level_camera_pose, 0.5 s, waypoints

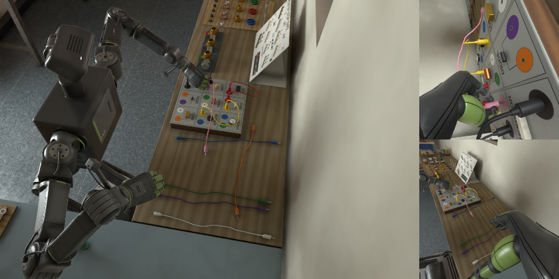R -188 869 465, -24 87 43, 87 -1 49, 96, tips 15 -12 123, 21 106 124, 4 106 125, -13 107 122, -28 104 102. L 15 1176 1177, 70 66 26, -34 -1 94, 2, tips 17 -34 124, 16 -58 125, 7 -44 65, -10 -42 58, -22 -41 53. Base. Camera 1247, 2 81 59, 100 -2 0
R453717366476587543587499549096t500500500i500500500m500500500r500500500l500500500 L504794544570566526466499594002t500500500i500500500m500500500r500500500l500500500 B500500500

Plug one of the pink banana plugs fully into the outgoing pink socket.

L504795544570567526466499594000t501490498i501509497m500500499r500500499l501501500
